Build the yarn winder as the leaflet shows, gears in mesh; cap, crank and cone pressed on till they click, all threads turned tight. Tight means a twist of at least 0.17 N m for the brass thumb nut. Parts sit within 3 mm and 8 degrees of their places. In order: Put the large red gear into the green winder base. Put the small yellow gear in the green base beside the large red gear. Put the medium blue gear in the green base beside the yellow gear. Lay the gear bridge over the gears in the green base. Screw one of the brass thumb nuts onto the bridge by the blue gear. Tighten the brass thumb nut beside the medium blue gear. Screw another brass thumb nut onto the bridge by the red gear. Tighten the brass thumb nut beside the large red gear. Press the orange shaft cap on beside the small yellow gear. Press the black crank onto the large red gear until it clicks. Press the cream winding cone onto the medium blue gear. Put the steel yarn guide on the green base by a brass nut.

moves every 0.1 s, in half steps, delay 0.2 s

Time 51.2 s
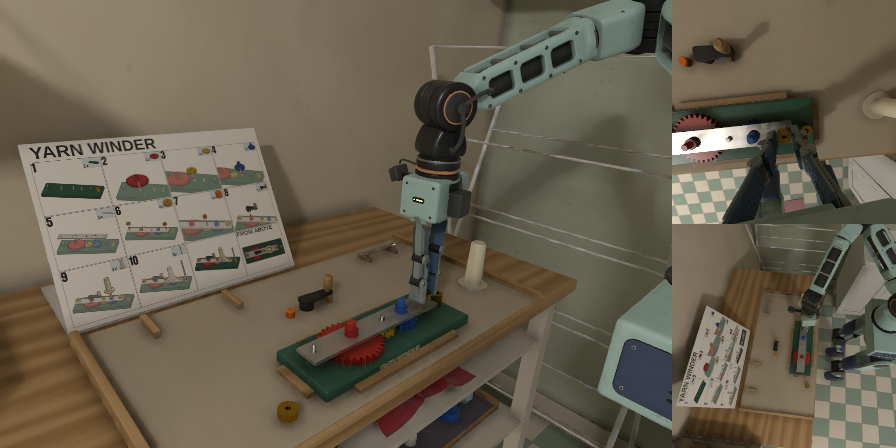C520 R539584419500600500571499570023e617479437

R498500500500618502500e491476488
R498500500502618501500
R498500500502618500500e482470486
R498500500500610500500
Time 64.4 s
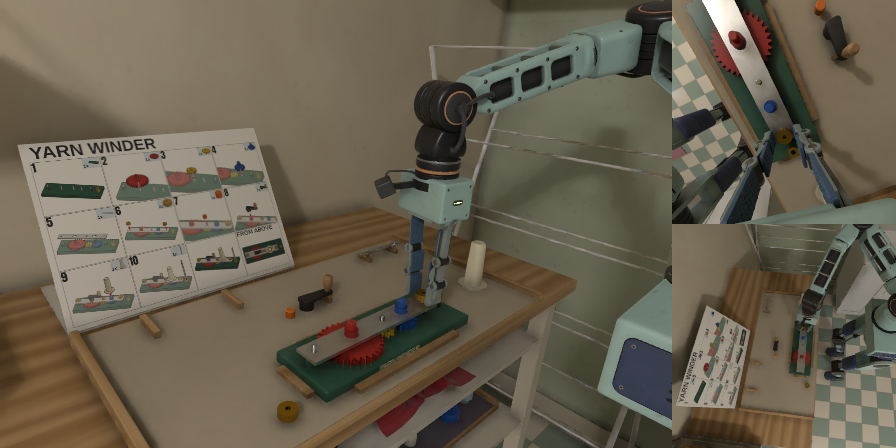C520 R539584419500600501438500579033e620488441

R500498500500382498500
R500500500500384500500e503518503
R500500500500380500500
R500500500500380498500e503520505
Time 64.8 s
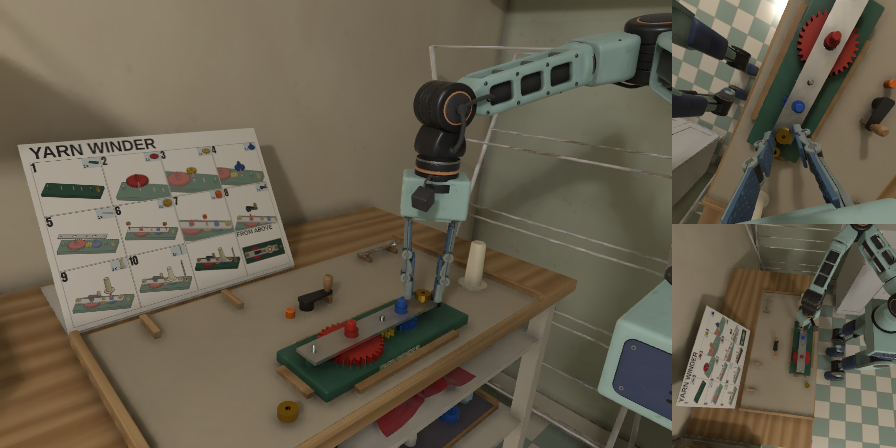C520 R539584419501600500400501501033e621492442

R500500500500382498500
R500500500500394500486e502514501
R500500500500462500500
R500500500500540500500
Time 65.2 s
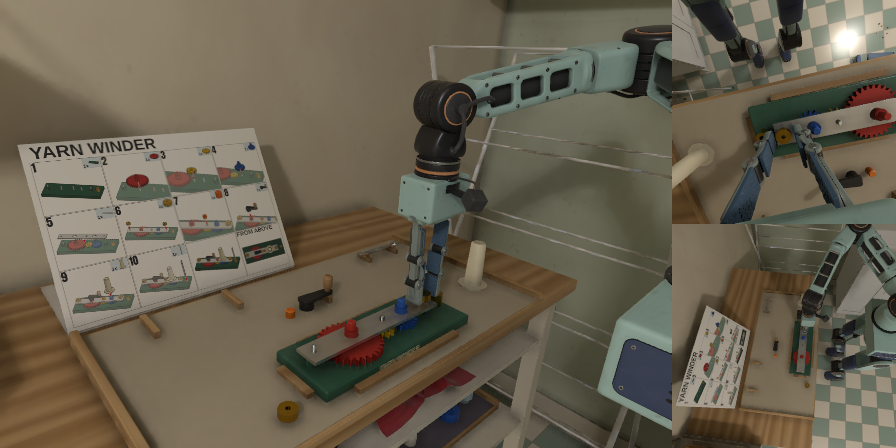C520 R539584419501600501436501423033e621496442

R500500500500590500500e498490499
R500500500500610500500
R500500500500616500500e498488499
R500500498500618502500
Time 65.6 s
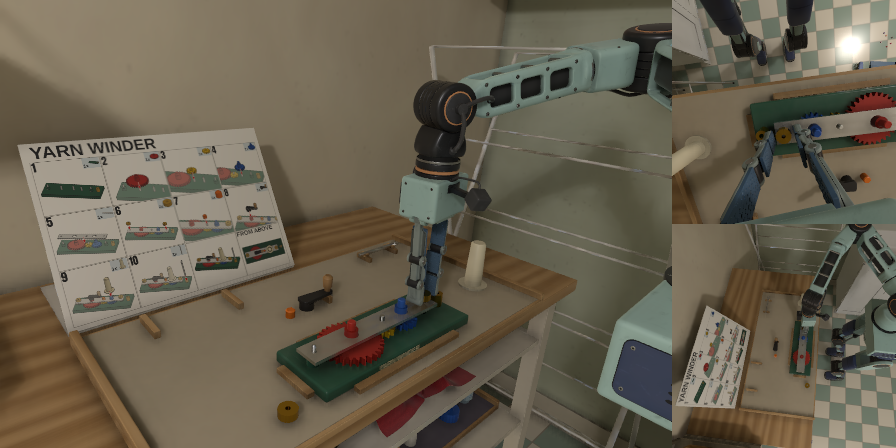C520 R539584419501600501427501432032e621495442

R500500500500620502500e499486496
R500500500500620500500
R500500500500620500500e497486497
R500500500502618500500
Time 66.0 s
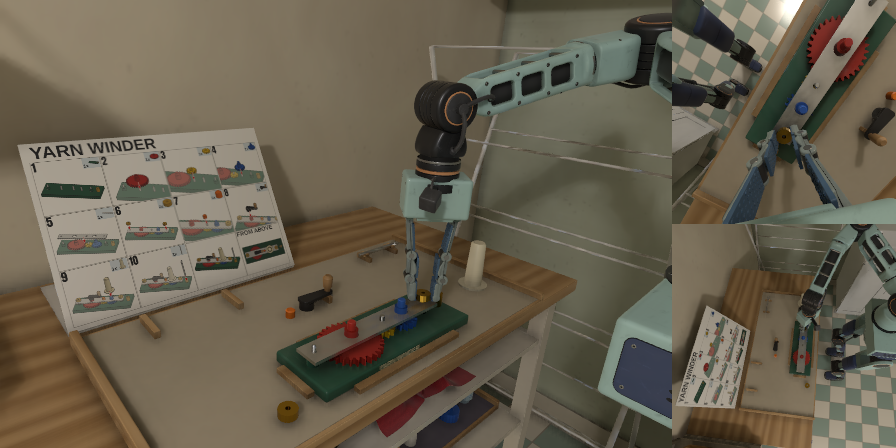C520 R539584419500600500401500512024e621492442

R500500500502618500500e493484496
R500500500502618500500
R500500500500620502500e496478493
R500500500502620501500e497480495
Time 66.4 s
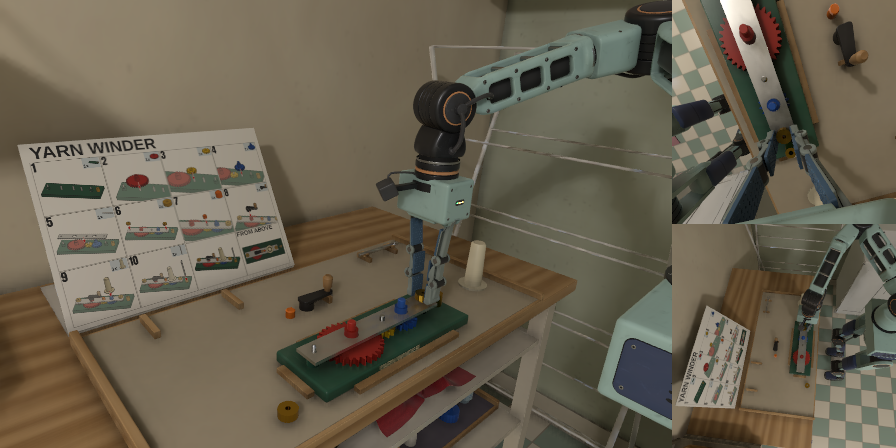C520 R539584419501600500447500585024e620488441

R500500500502618501500
R500500500502618500500e492478494
R498500500500618500500
R498500500500618500500e487476491
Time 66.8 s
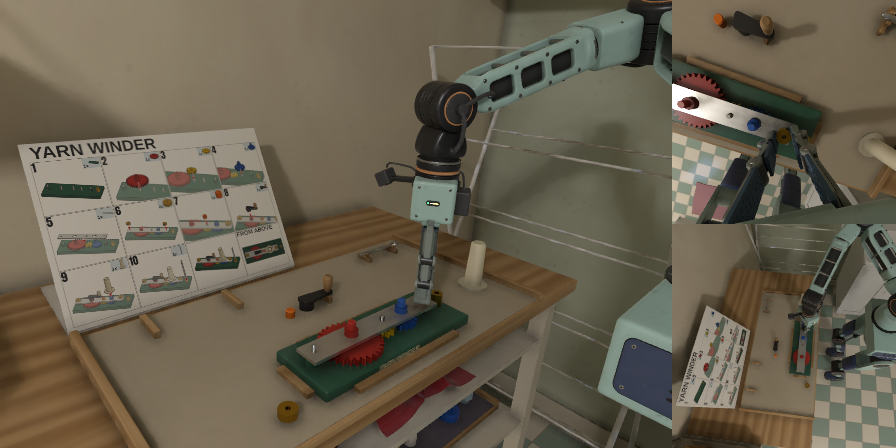C520 R539584419500600500534500594024e619483439

R498500500502618500500
R498500500502618500500e489474490
R498500500502620500500
R498500500500618500500e487472489
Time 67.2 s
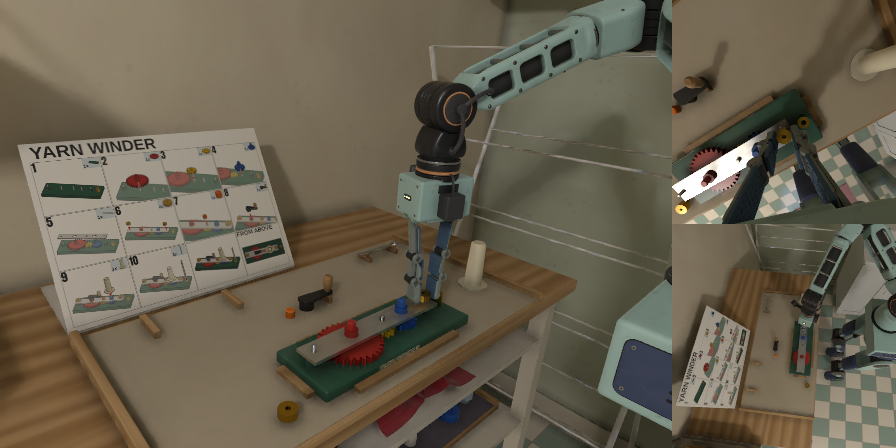C520 R539584419500600500594499533024e617478437

R498500500500618502500e491472488
R498500500500610502500
R498500500502570500500e492482492
R498498500502524500500
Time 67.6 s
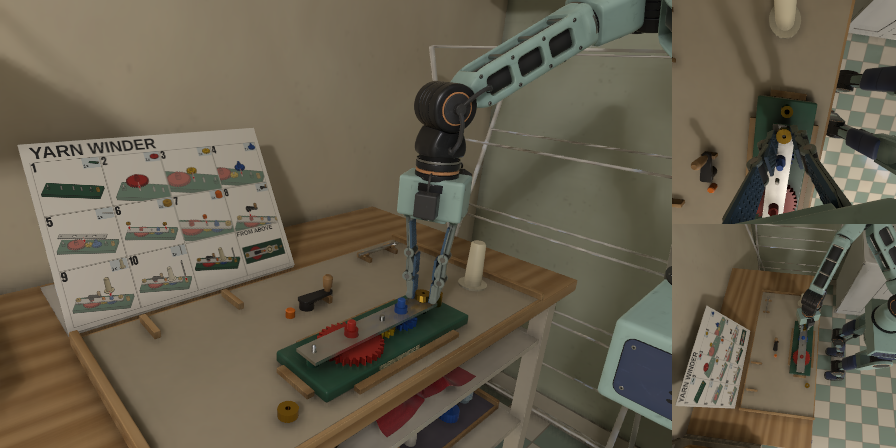C520 R539584419501600500590499457024e614472435

hold
hold
R498498500500466500510
R498498500500432500509
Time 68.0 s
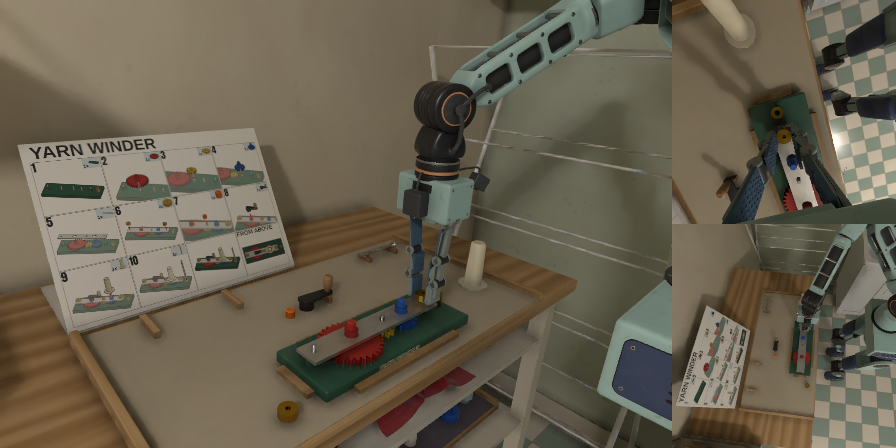C520 R539584419501600501564500423024e613470433

R500500500498406500500e515526513
R502502500498390500500
R500500500500384500500e514532515
R500500500500382500500
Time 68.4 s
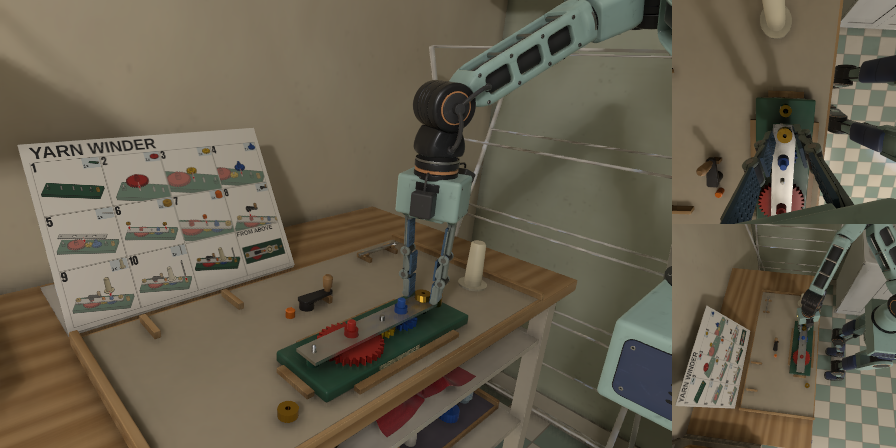C520 R539584419501600500591499458033e614473435

R500500500500380500500e513528511
R502500500500382500500
R500500498500382500500e508526508
R500500500500382500500
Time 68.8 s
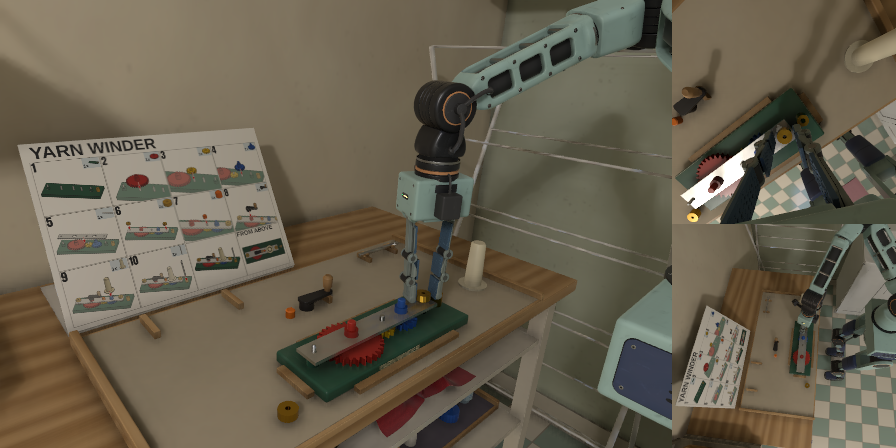C520 R539584419500600500590500544033e617479438

R500500500500382498500e504526509
R500500500500382498500
R500502500500382500500e506524507
R500500502500384500500
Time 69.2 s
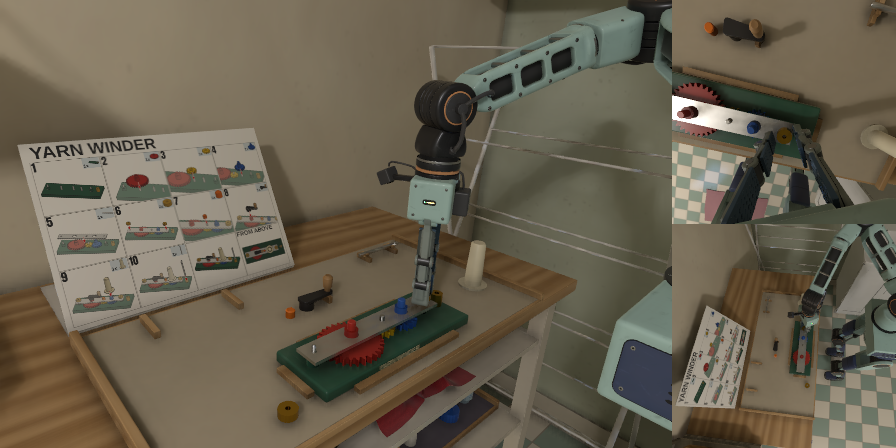C520 R539584419501600500522499597033e619484439

R500500500500382500500e503522505
R500500498500382500500
R500500500498380500500e507522504
R500500500500382498500
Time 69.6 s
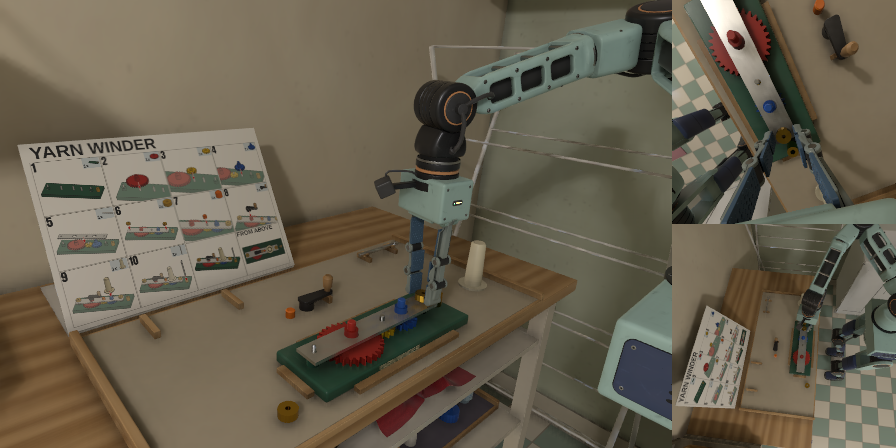C520 R539584419500600501438500579033e620489441

R500500500500384498500e499516504
R500500498500380500500e503518503
R500500500500380500500e507520504
R500500500500380498500
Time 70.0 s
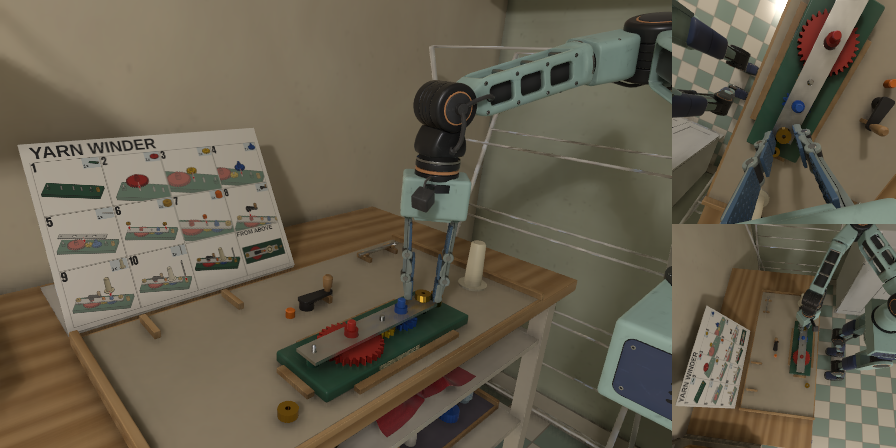C520 R539584419501600501400501501033e621492442

R500500500500382498500e503512503
R500500500500396500481
R500500500500464500500e502508501
R500500500500540500500
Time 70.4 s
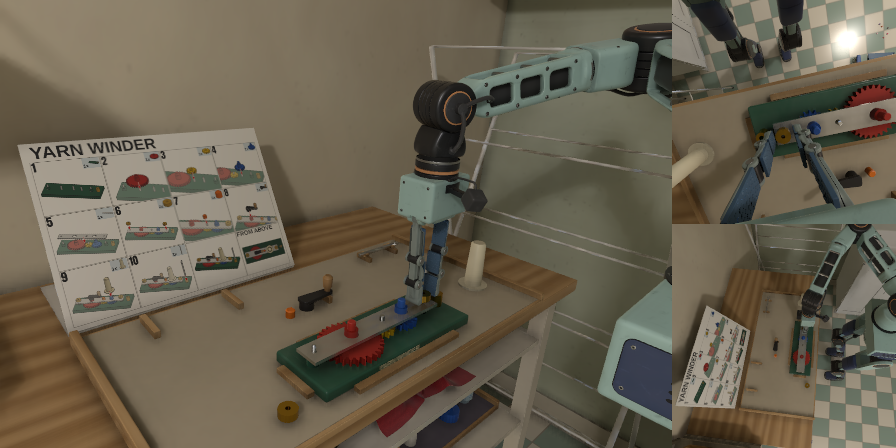C520 R539584419501600501437501422033e621496442

R500500498500588500500e496494499
R500500498500610500500
R500500498500618500500e498488499
R500500498500620502500
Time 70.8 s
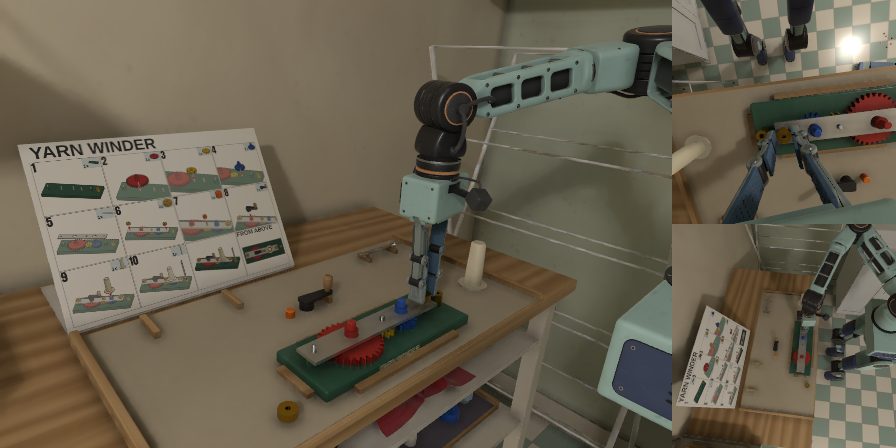C520 R539584419501600501428501431024e621496442

R500500498500618502500e499484496
R500500498500618502500
R500500498500620502500e499486496
R500500498500620502500
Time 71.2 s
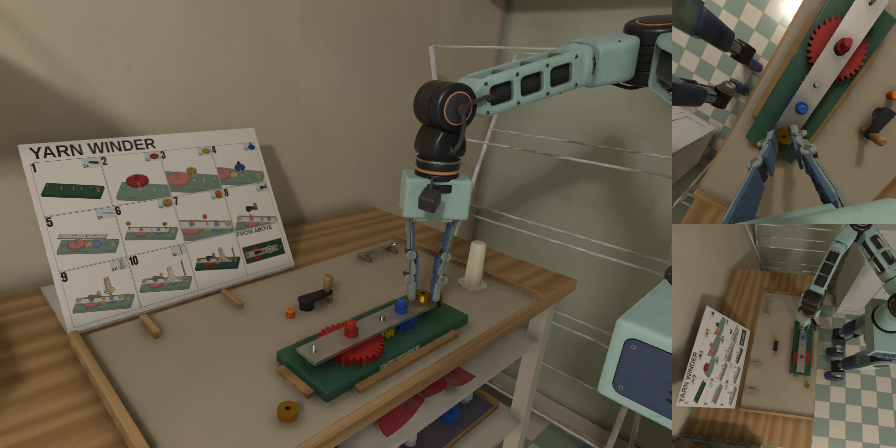C520 R539584419501600501401501513024e621492442

R500500498500616502500e497484495
R498500499502618501500
R498500499502620501500e495480495
R498500499502618501500
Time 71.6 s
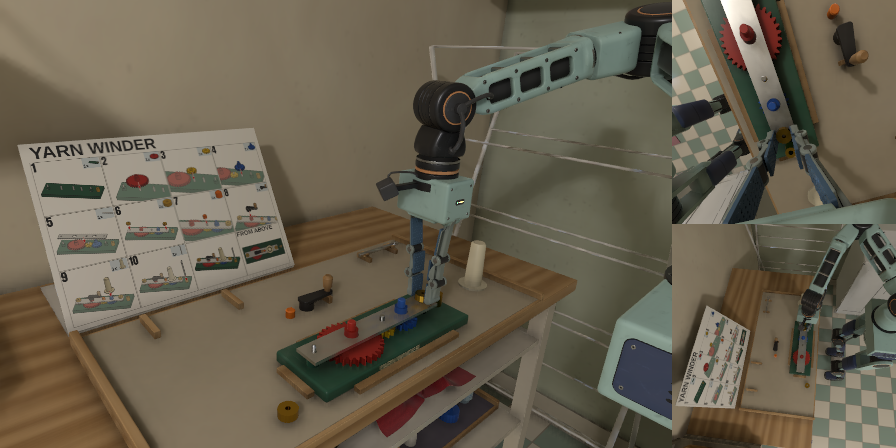C520 R539584419501600500438501579024e620488441

R498500500502620501500e494480493
R498500500502620501500
R498500500502618500500e492478494
R498500500502618500500
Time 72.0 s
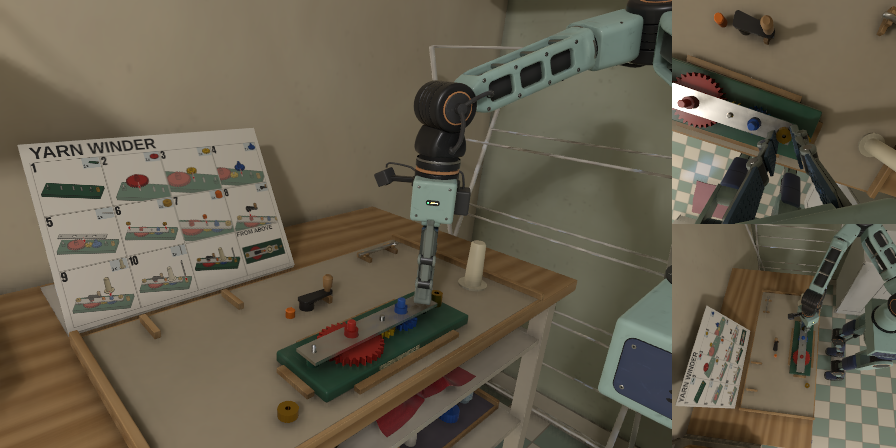C520 R539584419501600500523500597024e619484439

R498500500502618500500e487474491
R498500500502618500500
R498500500502618500500e487472489
R498500500502618500500
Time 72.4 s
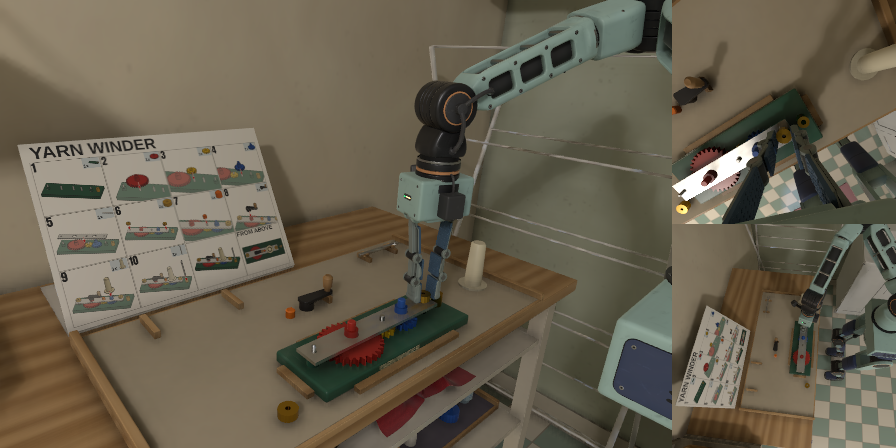C520 R539584419500600500595500532024e617479437

R498500500502620500500e485470487
R498500500500610500500
R498500500500566500500
R498500500500524500500
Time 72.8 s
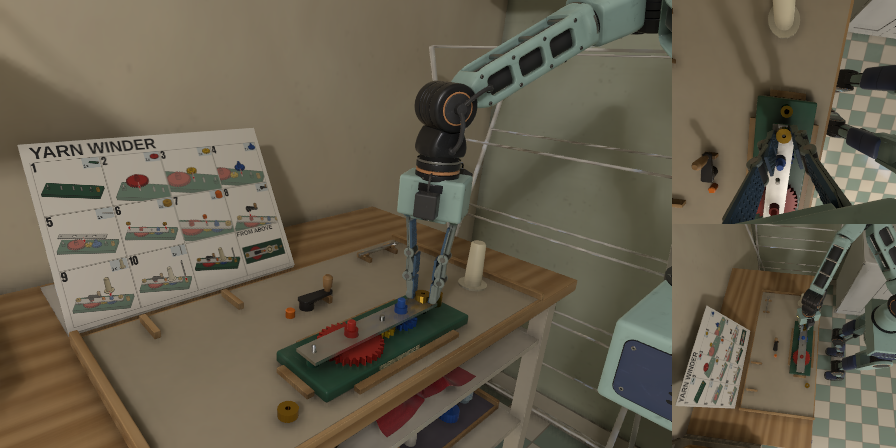C520 R539584419501600500584500446024e614472435

hold
hold
R498500500500468500510e508512508
R498500500500434500509
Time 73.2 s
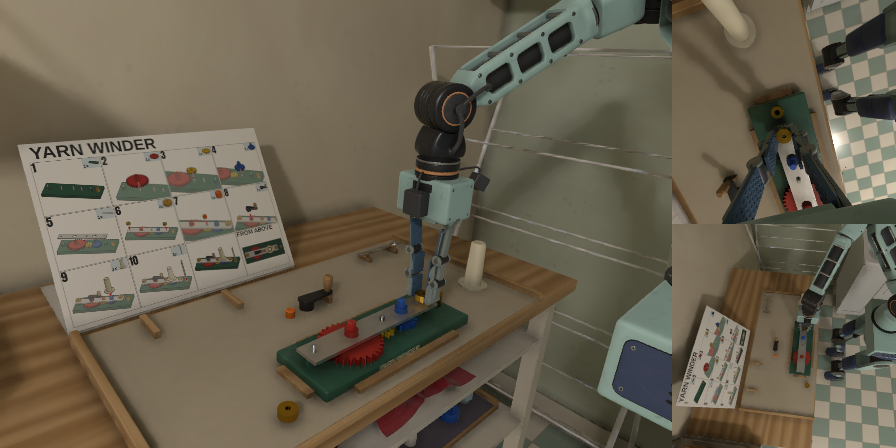C520 R539584419501600500565500424024e613470433

R500500500500408500500e514526513
R502500500500394500500
R502500500500388500500e515530513
R500500500500386500500
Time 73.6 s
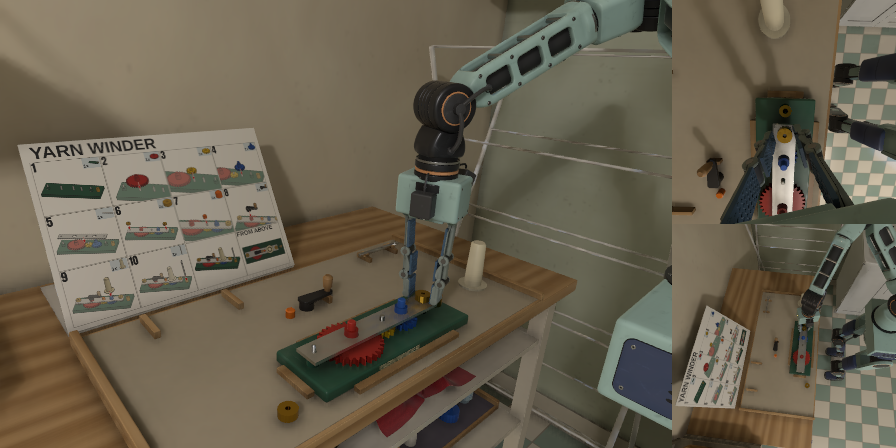C520 R539584419500600500590500457033e615473435

R500500500500386498500e507526511
R500500500500398498481
R500500500500466500500e505510503
R500500502500540500500
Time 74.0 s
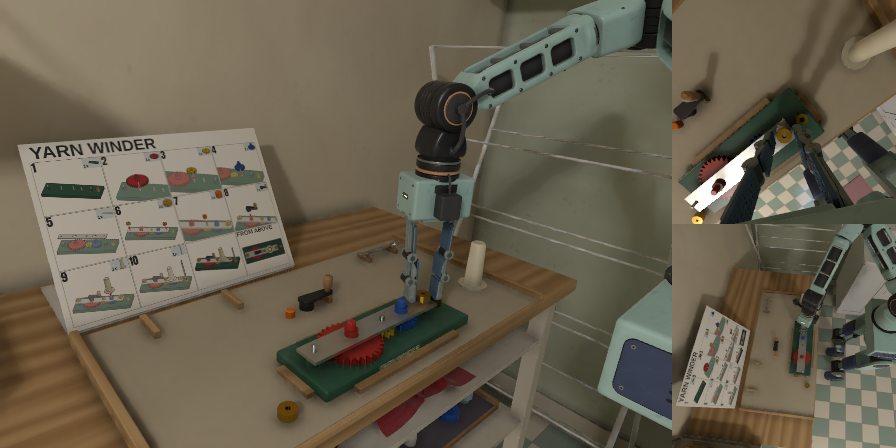C520 R539584419501600500592499540033e617479438

R500500500500584500500e494482493
R498500500502606500500e490476492
R500500498502612500500
R500500498500616500500e489470488
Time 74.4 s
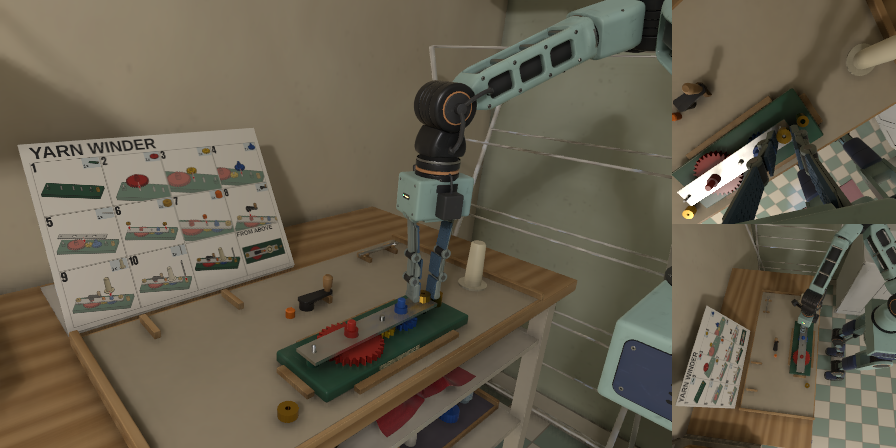C520 R539584419501600500596499528024e617478437

R500500500500490500500
hold
hold
hold
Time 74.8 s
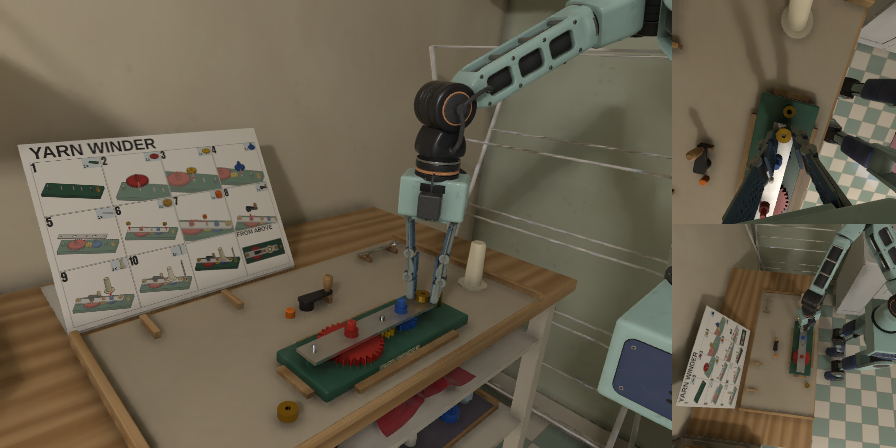C520 R539584419501600500598499480024e615474436

hold
hold
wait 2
R500500502500498500512
hold
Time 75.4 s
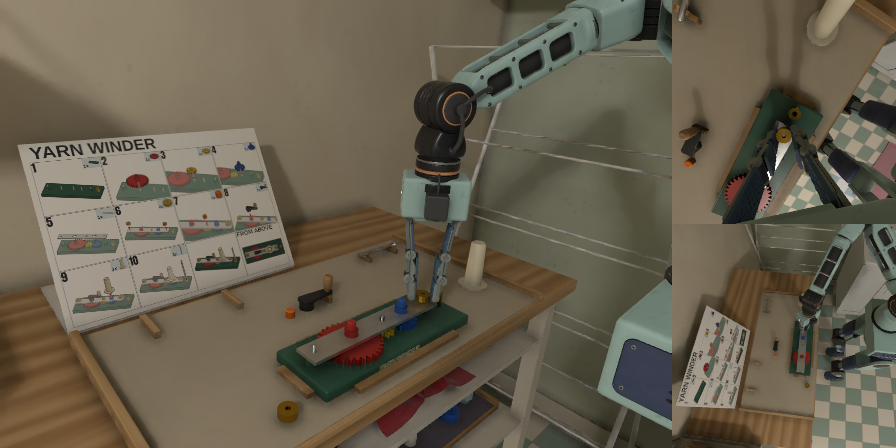C520 R539584419501600500600499491023e616475436

R500500500500500500500
hold
R500494498
R500482500e507496496
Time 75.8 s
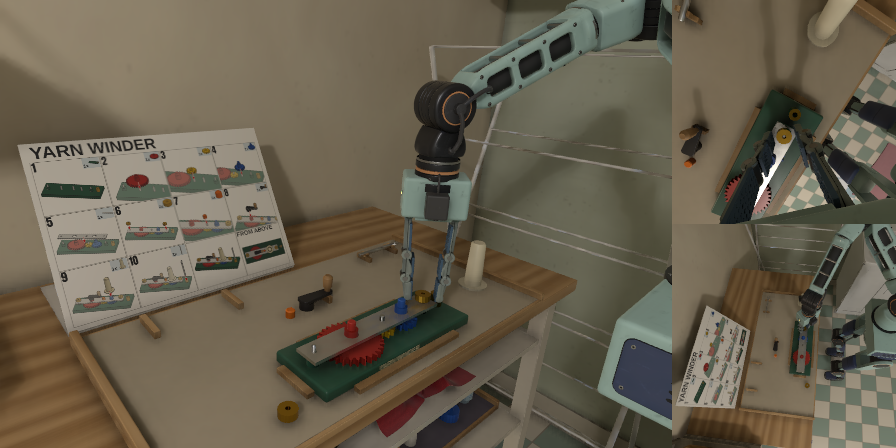C520 R539584419501600500600499491035e616475436

R497470495500496500500e507492494
R486462483500484500500e494486493
R469464464500468500500e473490498
R451480442500450500500e444504507
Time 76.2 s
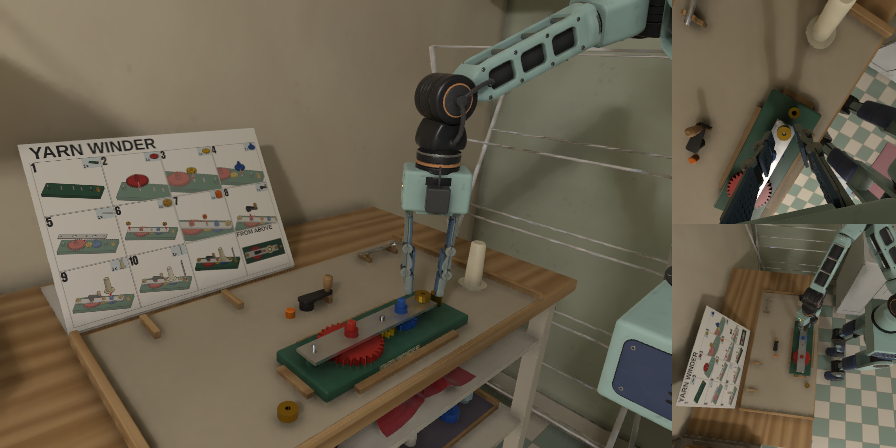C520 R539581419501600500600499492035e617474435

R436494425500434498500e418516512
R428502415498424499500e401524510
R423502412498420500503e394528503
R423500412499420502500e394528495
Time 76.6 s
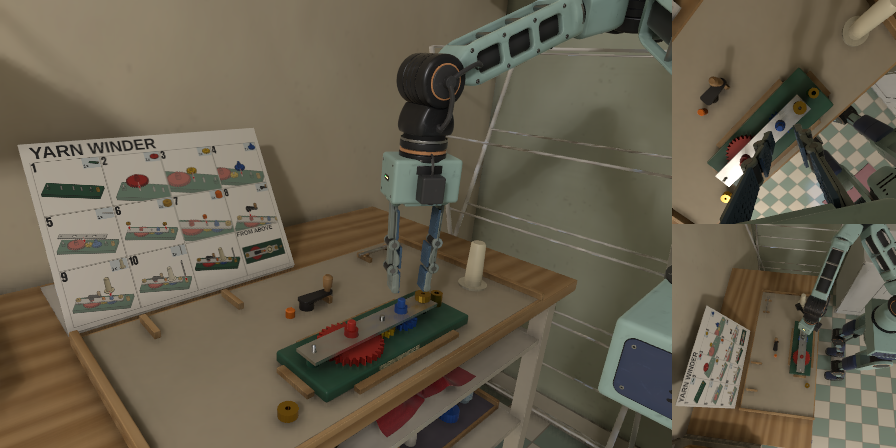C520 R529576407501600501596499527035e605474436

R422500408498418500500e389528486
R422500408498418500500e390530478
R424500409500420502500e394530470
R427500411499420502500e398530461
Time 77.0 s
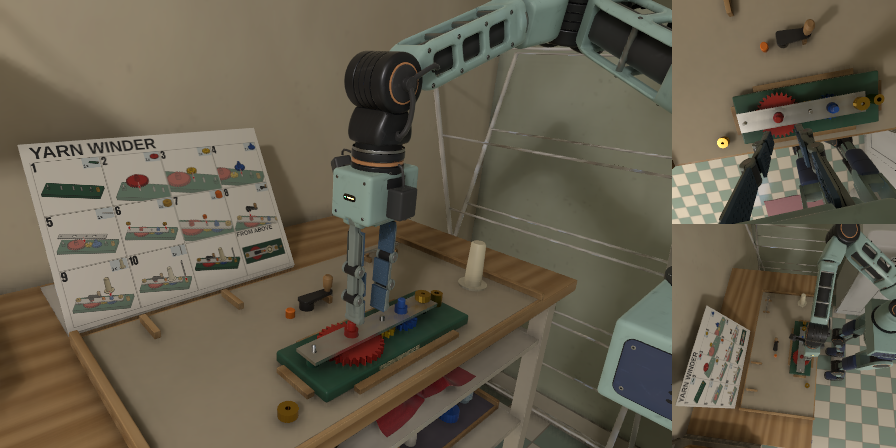C520 R512576388501600500563499578038e581480435

R433504420499428502500e412528460
R445514435499442502500e427530464
R462528456499460502500e448530473
R480546476500478502500e468532487
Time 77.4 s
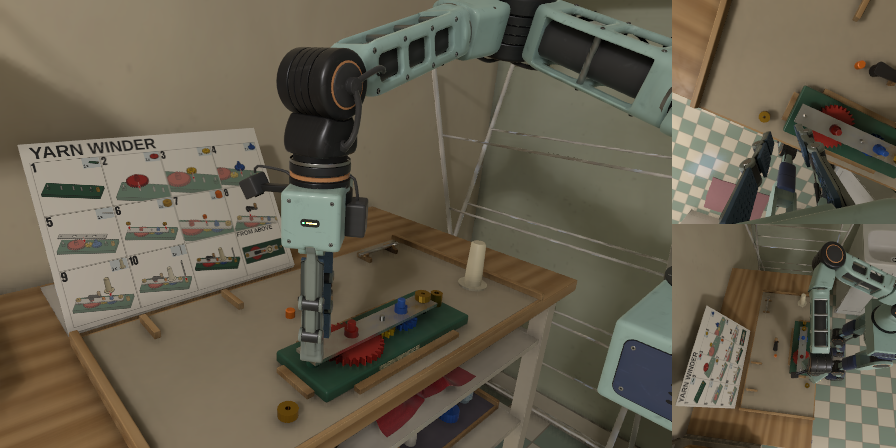C520 R497576368501600500508499600038e559486427

R492554492500492502500
R498542499499498502500
R500526502
hold
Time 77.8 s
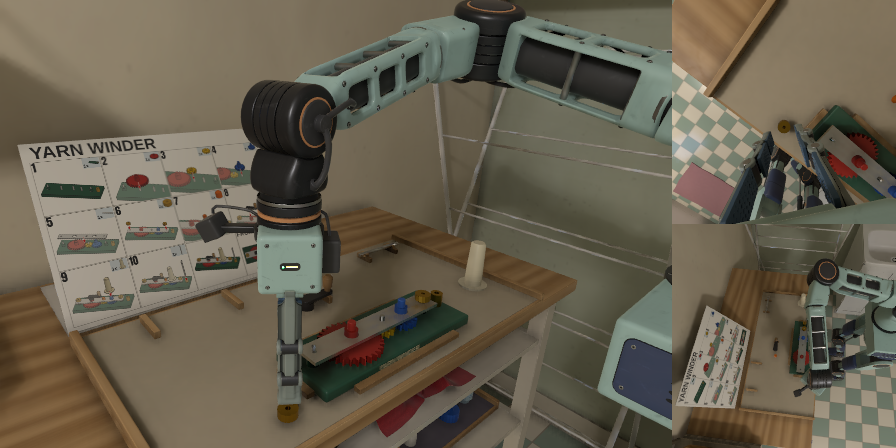C520 R491585362501600501488499599038e550493423

R502504500
hold
hold
R500510502
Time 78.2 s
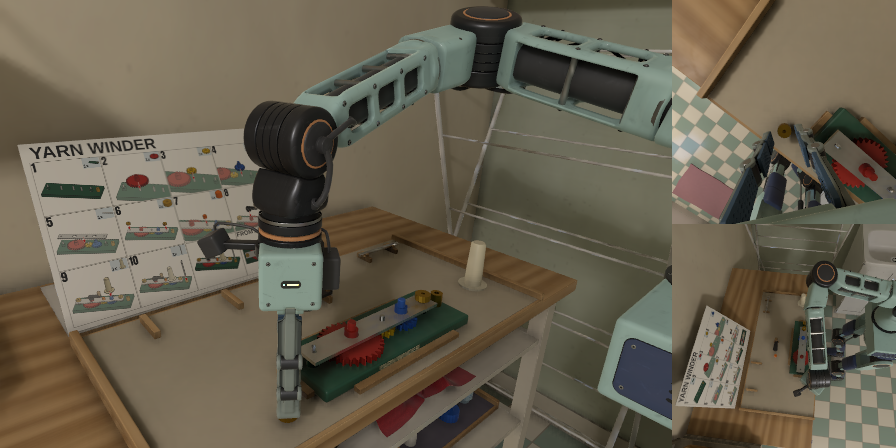C520 R491588362500600500488500599038e550495423

R500520502
R500526500
R498524500
R500516500
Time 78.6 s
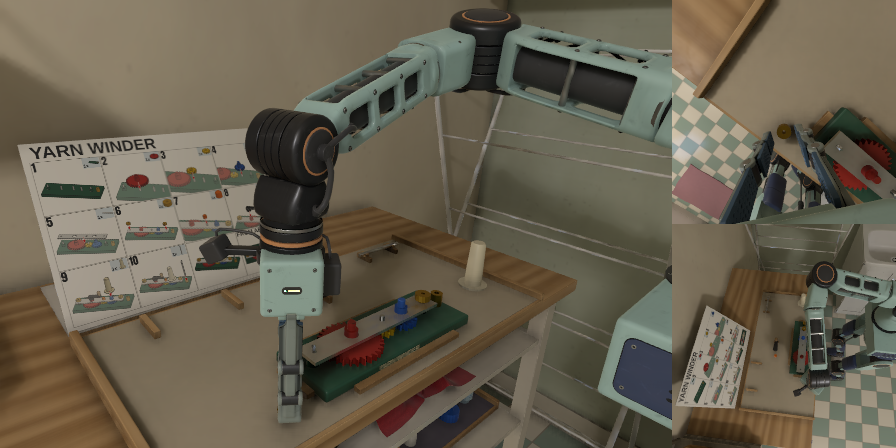C520 R491591362500600500488500599038e549496423

hold
R500500500
R500500500500500500477
hold
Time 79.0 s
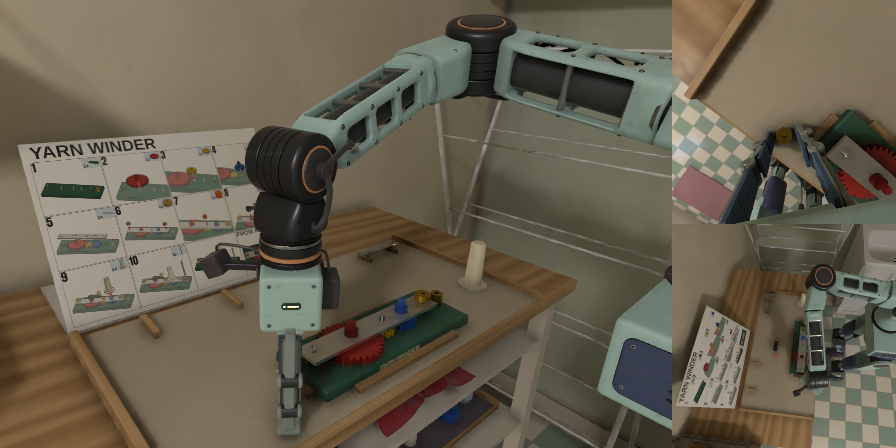C520 R491594362500600500488500599038e549497423

R500500500
hold
hold
hold
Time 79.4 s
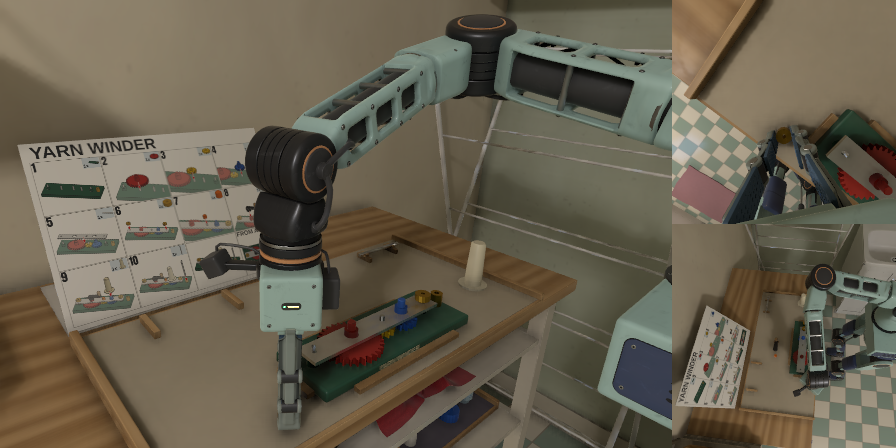C520 R491594362500600500488500599024e549497423

hold
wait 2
R500490500
R500478500
R500460500e509484502
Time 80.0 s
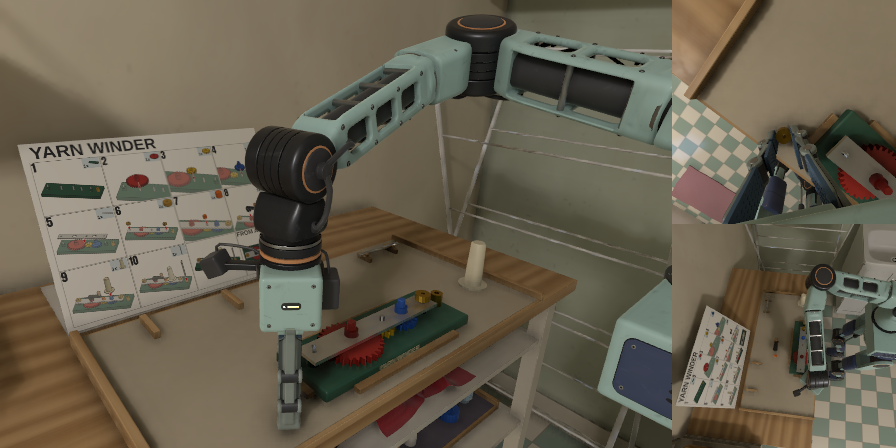C520 R491594362500600500488500599023e549497423

R500446502500498500500e511478502
R500444502500490500500e511476502
R501450504500478498500
R502470510500456498500
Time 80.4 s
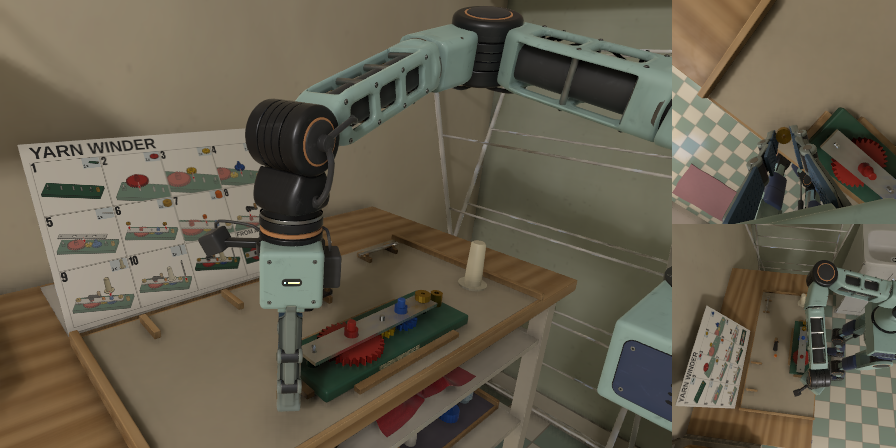C520 R491586362500600500487500599023e551494423

R503486514500434500500
R506496515500418500500e512516514
R506498517500408500500e512522516
R505500519500404500500e512520514
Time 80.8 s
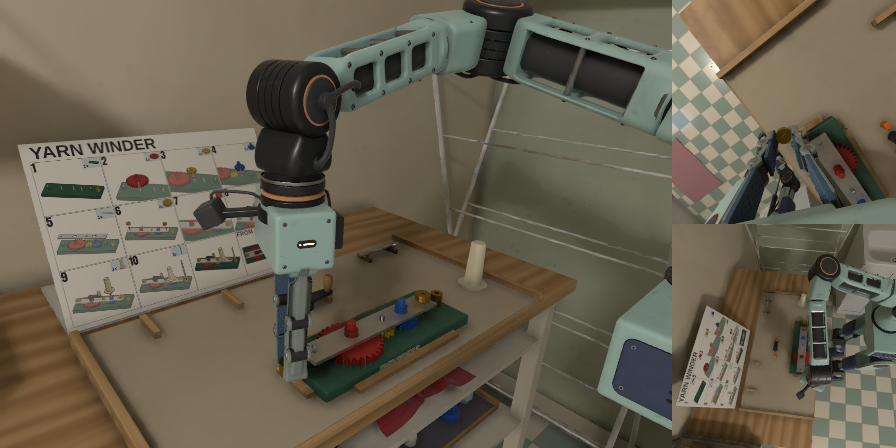C520 R492579364500600500457500590023e553491425

R505500519500404500500e514516513
R507502519500402500500e514516513
R507500521500404500500e513512511
R507500519500404500500e513514511
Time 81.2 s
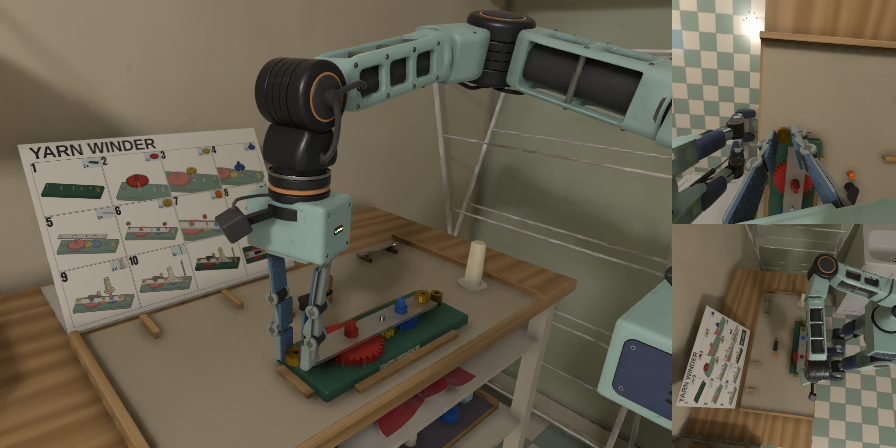C520 R493578367500600500412500548023e556495428

R506500517500404500500e513514511
R507500519500404500500e513514511
R507500519502402500500e513514511
R505500519500402500500e513514509
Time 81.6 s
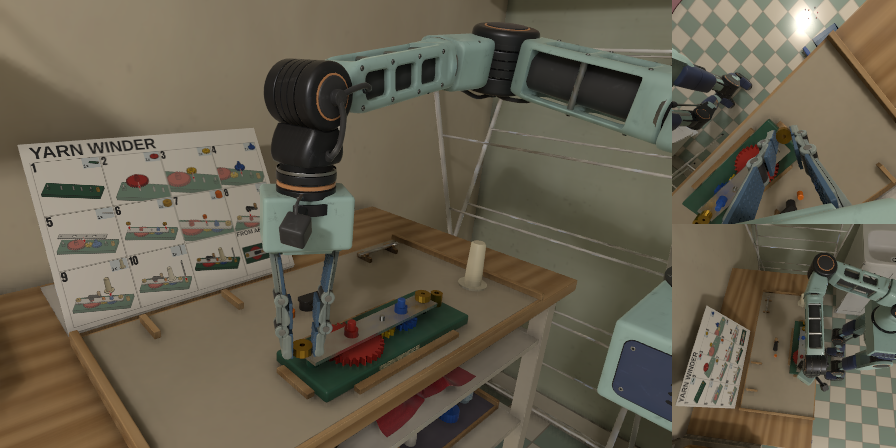C520 R494579372500600500405500469023e559498431

R505500519500404498500e513512509
R507500519500404500500e512508507
R507500519500404500500e514508509
R507500519500404500500e512510507
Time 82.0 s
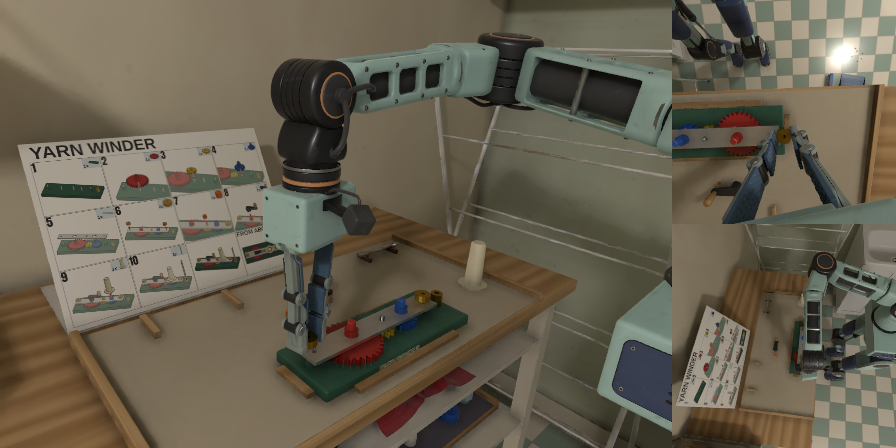C520 R495579376500600500450500414023e562501433

R504500517502408500500e513512509
R504500516502422500500e510512508
R503500512500442500500
R501506506500464500500
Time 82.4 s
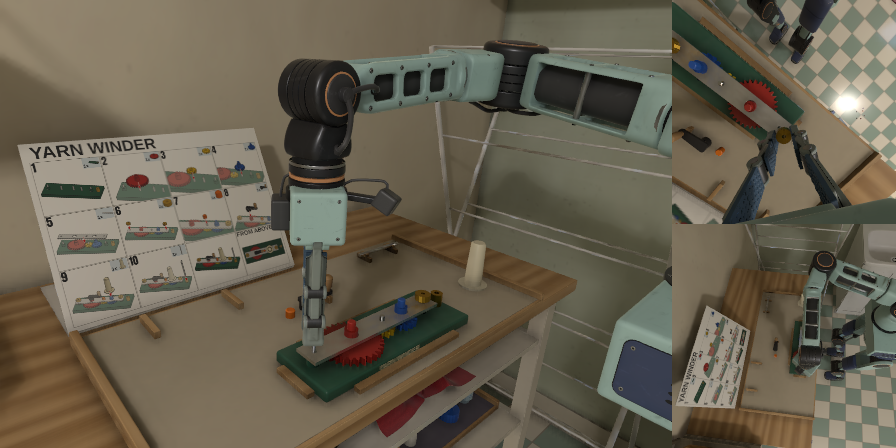C520 R497579380500600500511500401023e566504435

R501510504500484500500
R500508500500494500500
hold
hold
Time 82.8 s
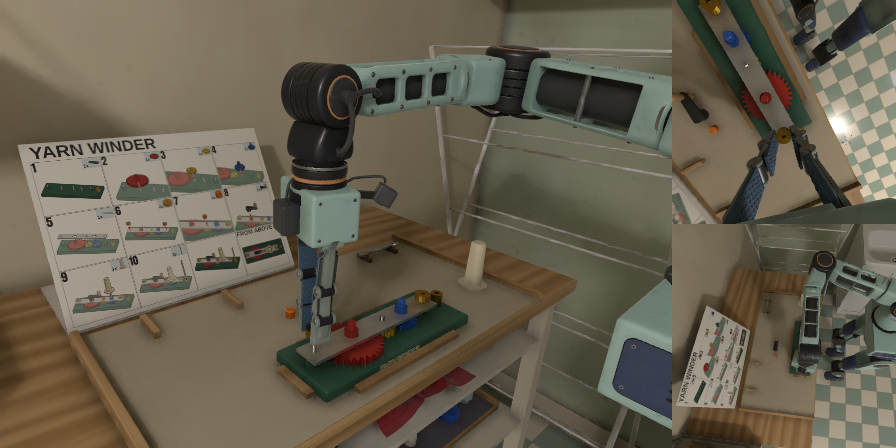C520 R497579382500600500547500412023e567505436

hold
R500502500
R500506500
R500508500
R500508500
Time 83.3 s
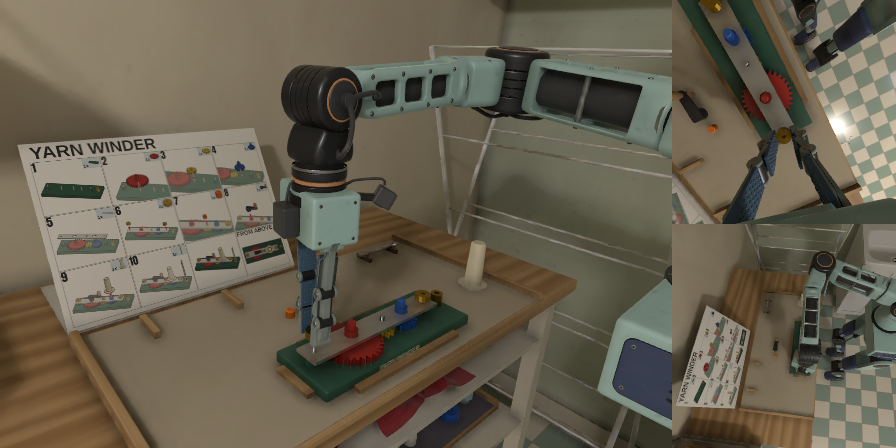C520 R497580382500600500548500412023e567505436

R500508500
R500508500
R500508500
R500508500
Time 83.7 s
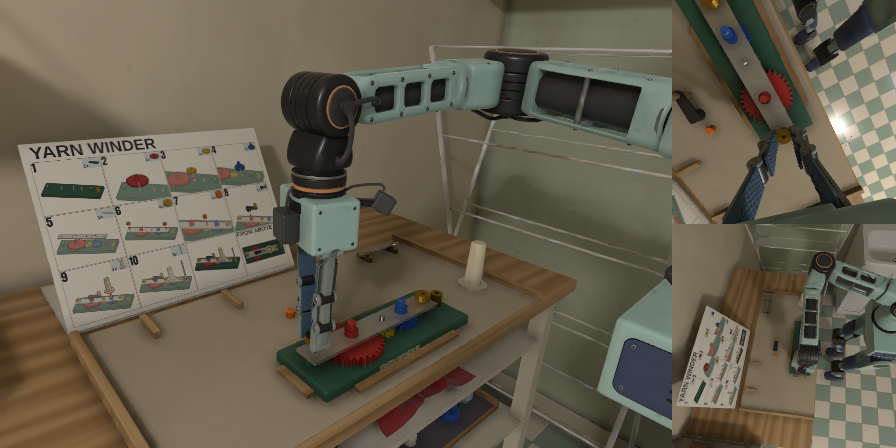C520 R497582382500600500548500412023e567506436

R500506500
R500504500500504500500
R500502500500530500500
R500500500500564500500e500500500
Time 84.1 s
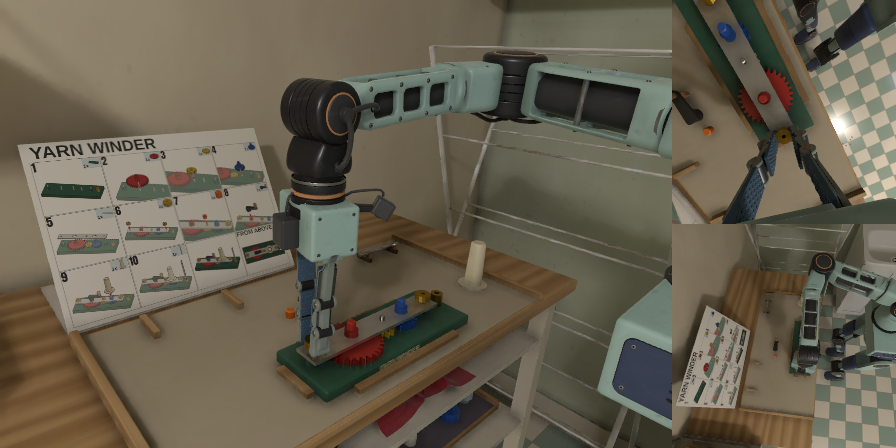C520 R497584382500600500548500412023e566507436

R500500500500592500500
R502500500500610500500e500498500
R502500500500616500500
R502500500500618500500e500492498
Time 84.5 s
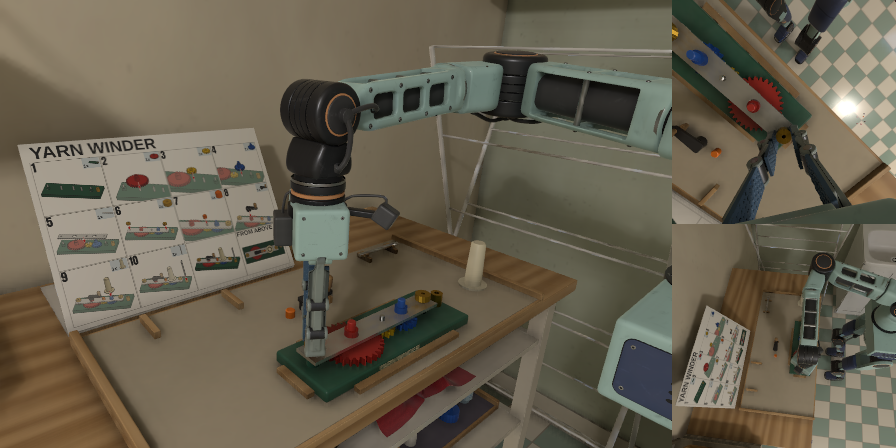C520 R497584382500600500508500400023e566506436

R502500500500618500500
R502500500500620500500e500492498
R501500498500620500500e498498499
R501500498500618500500
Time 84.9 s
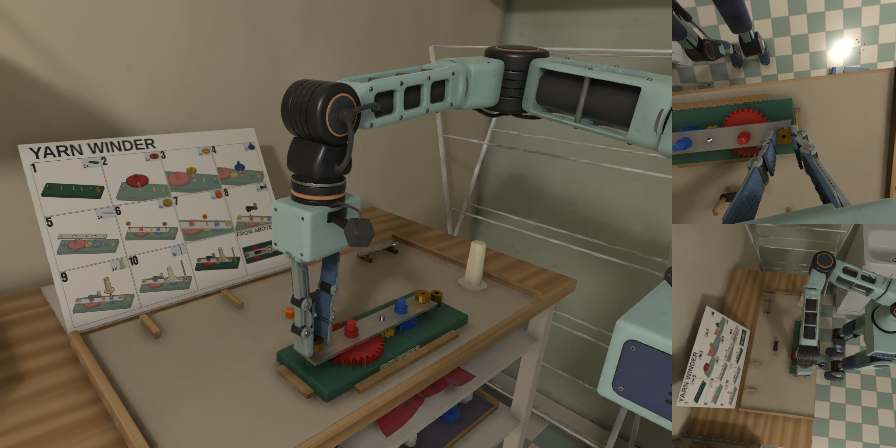C520 R497584382500600500428500430023e567504436

R501500498500616500500e500488498
R501500498500618500500
R501500498500618500500e500490498
R501500498500618500500
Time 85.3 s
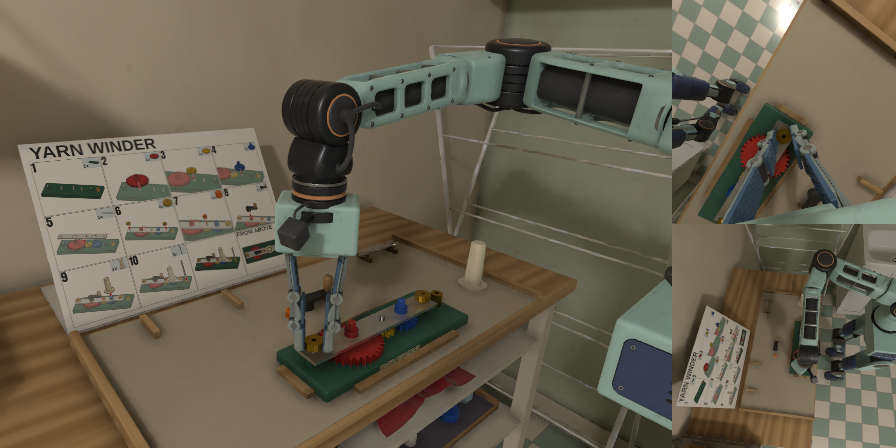C520 R497584382500600500401500512023e567502436

R501500498500616500500e500490498
R500500498500618500500
R500500498500618500500e497490497
R500500498500618500500
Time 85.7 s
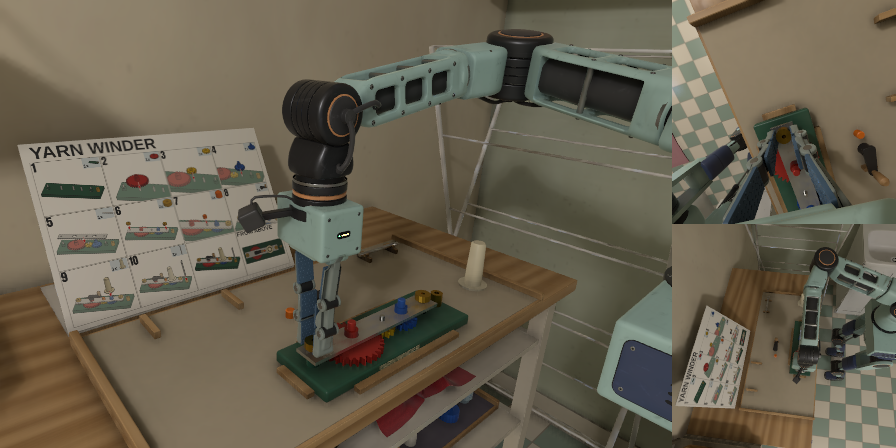C520 R497584382500600500447500585023e566500435

R500500498500618500500e497490497
R500500498502618500500
R500500498500618500500e497486495
R498500499500618500500
